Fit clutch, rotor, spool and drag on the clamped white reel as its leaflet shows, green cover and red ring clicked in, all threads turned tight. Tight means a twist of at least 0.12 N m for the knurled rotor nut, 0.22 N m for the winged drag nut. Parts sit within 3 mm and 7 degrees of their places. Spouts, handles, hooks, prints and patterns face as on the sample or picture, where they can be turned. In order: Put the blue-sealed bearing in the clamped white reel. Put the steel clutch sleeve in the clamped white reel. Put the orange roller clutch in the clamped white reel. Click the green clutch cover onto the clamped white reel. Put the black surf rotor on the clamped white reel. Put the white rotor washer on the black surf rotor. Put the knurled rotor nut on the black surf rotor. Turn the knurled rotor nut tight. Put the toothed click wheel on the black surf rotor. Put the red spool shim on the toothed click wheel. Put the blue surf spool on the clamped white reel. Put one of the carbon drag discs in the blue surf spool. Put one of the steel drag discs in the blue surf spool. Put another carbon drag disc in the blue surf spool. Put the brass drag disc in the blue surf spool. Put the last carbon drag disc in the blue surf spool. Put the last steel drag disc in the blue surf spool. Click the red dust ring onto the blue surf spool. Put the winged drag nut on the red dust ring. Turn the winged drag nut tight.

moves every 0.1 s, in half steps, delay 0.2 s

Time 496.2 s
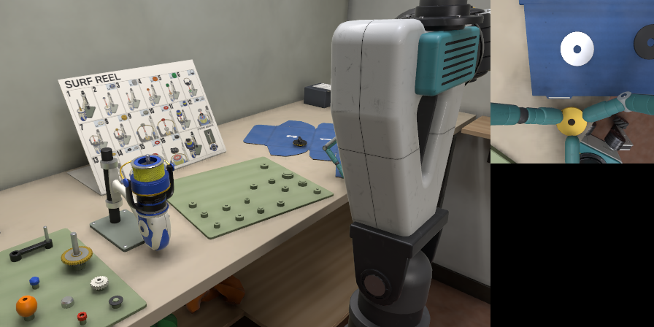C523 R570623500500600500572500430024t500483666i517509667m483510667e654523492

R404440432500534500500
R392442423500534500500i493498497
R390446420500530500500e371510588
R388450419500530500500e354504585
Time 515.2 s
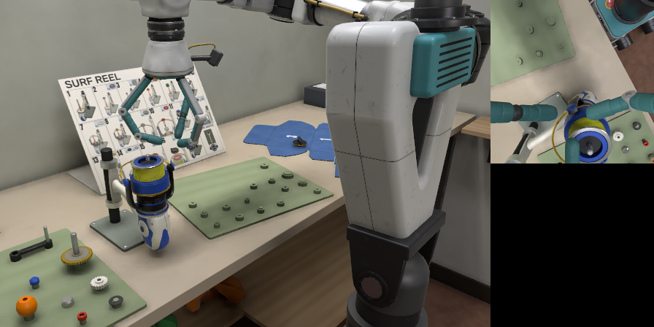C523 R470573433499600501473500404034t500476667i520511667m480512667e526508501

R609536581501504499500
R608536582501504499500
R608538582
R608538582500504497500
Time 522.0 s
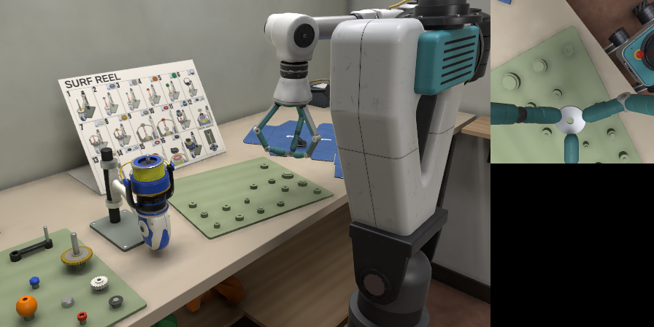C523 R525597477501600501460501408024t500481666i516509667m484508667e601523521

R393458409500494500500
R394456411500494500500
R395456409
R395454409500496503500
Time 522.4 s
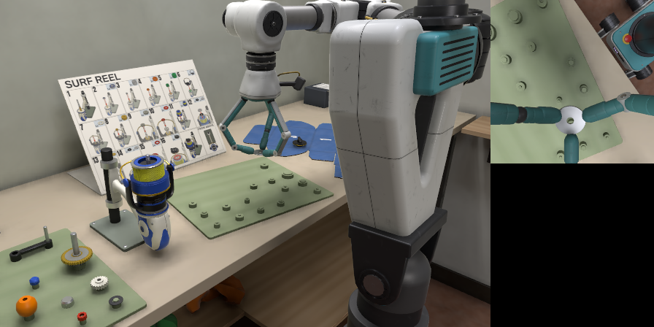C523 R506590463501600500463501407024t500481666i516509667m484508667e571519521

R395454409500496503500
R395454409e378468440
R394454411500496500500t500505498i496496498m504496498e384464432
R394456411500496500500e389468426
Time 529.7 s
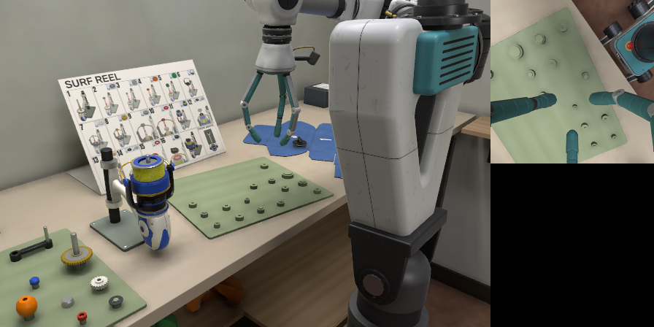C523 R519580476500600500463500407045t500473700i525514699m474515700e590518522

R602528585500504500500t500506498i494497498m506496498
R602528585500504500500t500516495i480488493m520489493
R603530587501504499500t500499500i500500501m500500501
R603528587501504499500m494504503
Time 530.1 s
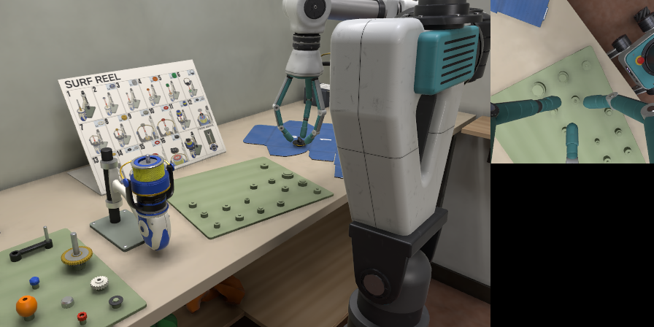C523 R536585490500600500461500408027t500480698i517510698m482510698e617521516

R603528587501504499500i511506504
R603526587t500498501
R603526587501504499500m499500500
R603526587
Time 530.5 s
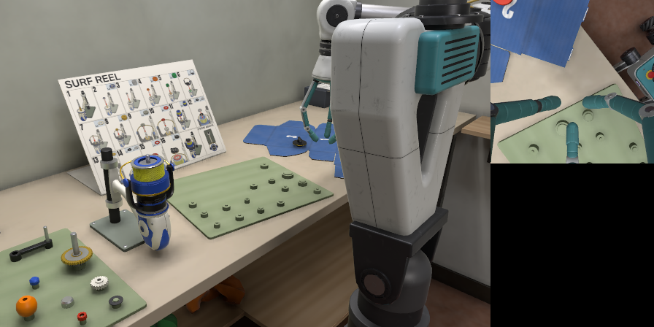C523 R553591506500600500459499409032t500477699i519511700m481511700e640523504

R602526588501504499500e569502436
R602526588503504500500
R600526587503504500500
R598526581501506499500
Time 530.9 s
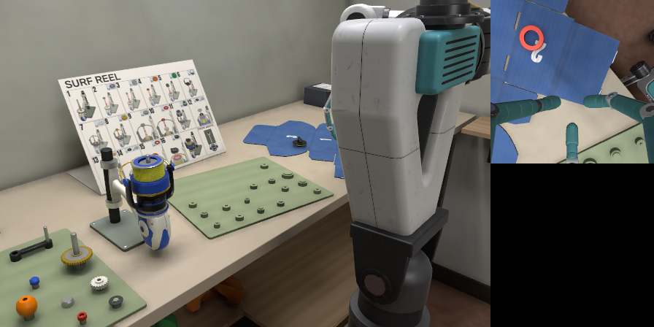C523 R571596521500600499457500410032t500477699i520511700m480511700e653522493

R588526574501506499500
R564528555500508500500
R539530532500508500500
R518522513
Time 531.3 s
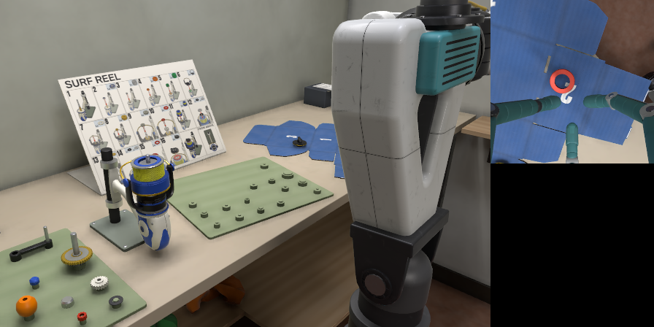C523 R587601535500600500454500411032t500477699i520511700m480511700e660522485

hold
R501502499503502500500
R500498497
hold
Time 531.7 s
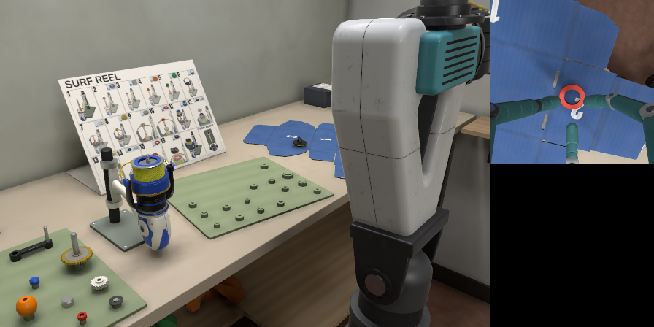C523 R590604538500600499452499413032t500477699i520511700m480511700e661522484

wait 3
R499496496
hold
hold
R500496497
hold
hold
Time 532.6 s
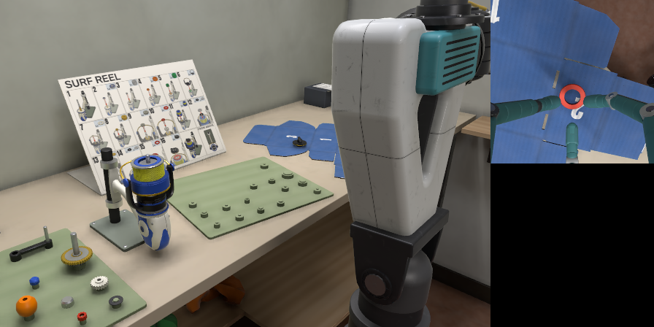C523 R590604538500600500451500413032t500477699i520511700m480511700e661522484

R500518497
R500538497e499510504
R500550497
R499546499
R500536497
R499526496
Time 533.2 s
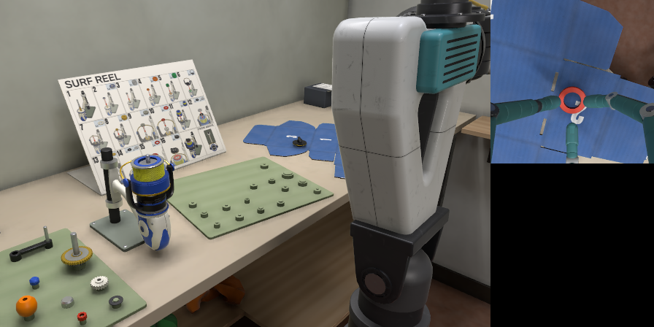C523 R590609538500600500451500413032t500477699i520511700m480511700e661523484

R500516497
R500510497
R500506497
hold
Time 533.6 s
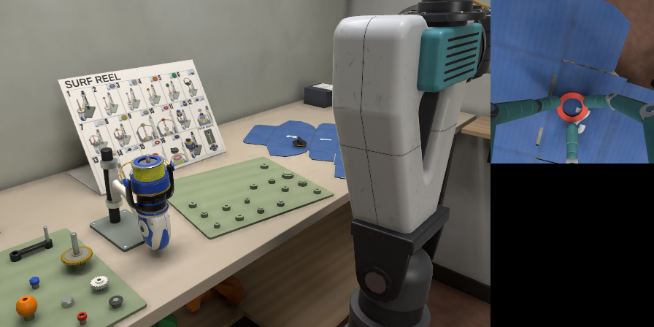C523 R590615538500600500451500413032t500477699i520511700m480511700e660523485

hold
Rt500503500i497499500m503499500
Rt500505500i496498500m505498500
Rt500505500
Rt500505500i495498500m505497500
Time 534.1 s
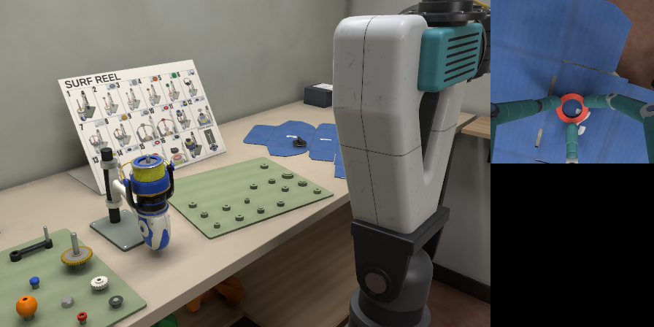C523 R590616538500600500451500413031t500478700i520511699m481511700e660523485

R500502497t500501500i499500500m502499500
Rt500505498i493497498m507496498
Rt500510497i488494496m512493496
Rt500511496i486493495m514492495
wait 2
R500490497
R500476497
R497456494
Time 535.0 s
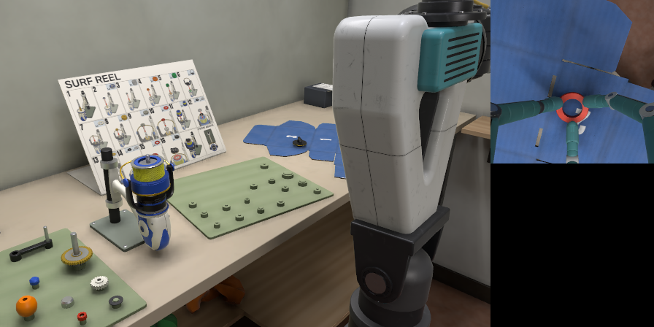C523 R590615538500600500451500413028t500480699i519510699m482510700e660523485

R492442489500498500500
R465438464500496500500
R436440440500494500500
R411448419500494500500
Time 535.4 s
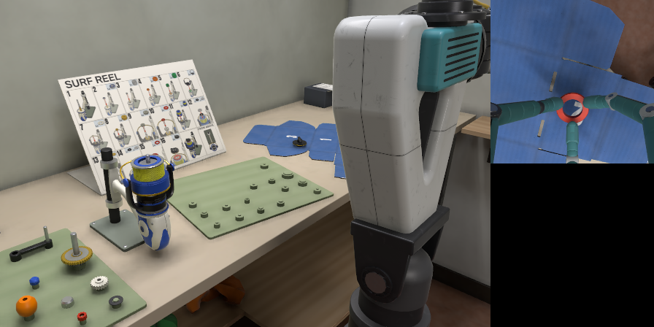C523 R589609537500600500452500412028t500481699i519511699m482511700e661523484

R401454409499494499500e471506536
R397458405499494499500
R396458404
R396460404500496500500
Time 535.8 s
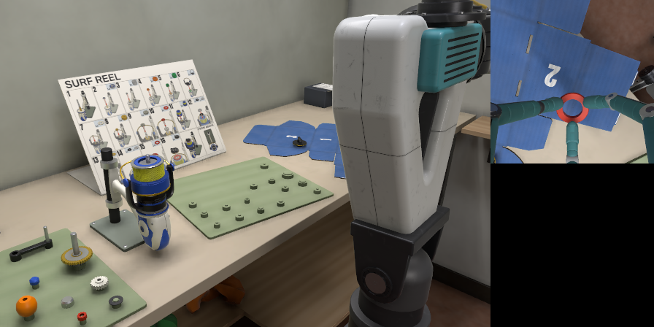C523 R575601524500600500455500411028t500481699i519511699m482511700e658522488

R397462402
R398462404499496501500
R397462405499496501500
R397462405499496501500
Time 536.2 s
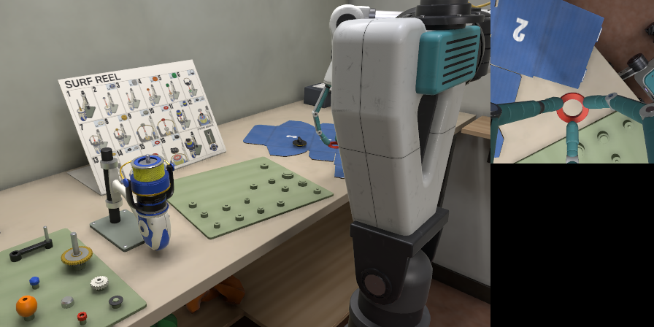C523 R558594509500600501457501410028t500481699i519511699m482511700e647523498

R397462402500496500500e380488569
R397462402500496500500
R397460402500494500500
R400460402
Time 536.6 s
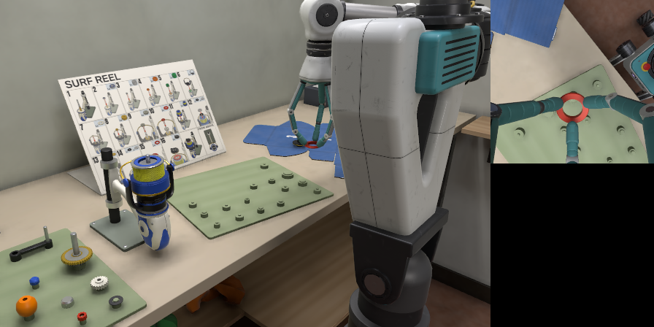C523 R540588493500600501459500409028t500481699i519511699m482511700e629523511

R400460402499494501500
R398460404499494501500e344476523
R398460404e344470512
R397462405500496500500e340470499
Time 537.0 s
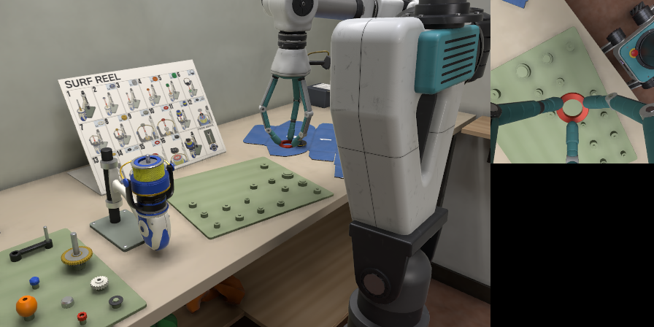C523 R523582477500600501462501408028t500481699i519511699m482511700e602520520

R395462404500496500500e343470488
R394462405499494501500e346472473
R394462405499494501500e358468465
R394462408e365468455
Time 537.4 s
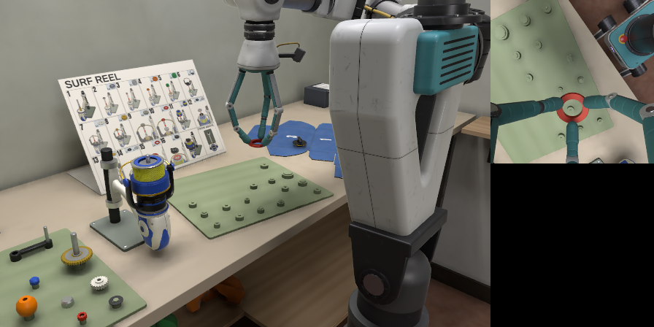C523 R505576462501600501464501407028t500481699i519511699m482511700e573514521

R394462408499496501500e371470447
R393466409500496500500
R391466411501496501500
R391466411500496503500
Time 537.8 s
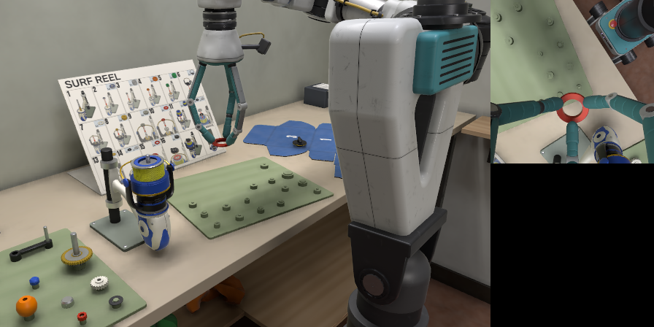C523 R487570446501600500467500406028t500481699i519511699m482510700e547508513

R394466411500494503500
R400468416499494501500
R411476425499492501500
R436494445500492503500
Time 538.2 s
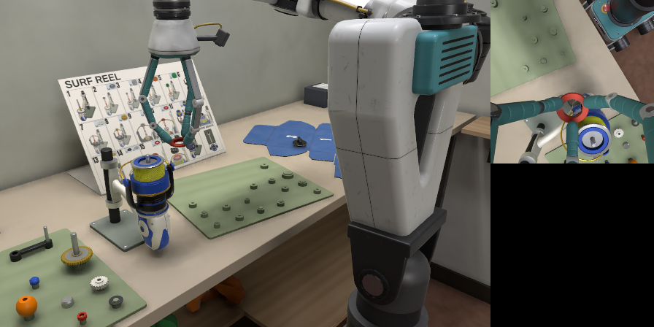C523 R469564432501600500469500405028t500481699i519511699m482510700e527503501

R462508467500490503500
R485512484
hold
hold
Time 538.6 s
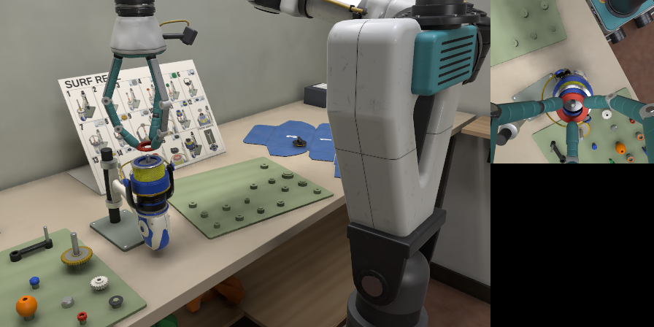C523 R458563423500600500474500403028t500481699i519511699m482510700e516502490

R500500497
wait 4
R500500497
hold
hold
R500504497
